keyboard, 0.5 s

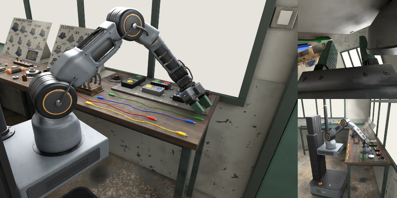R 261 384 753, 61 64 -47, 71 -18 68, 47. Base. Camera 425, 3 43 90, 100 -7 0

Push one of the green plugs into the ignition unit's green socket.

> a17 r47 s18 k8 q11 l1 x8 B 0 0 -0.1
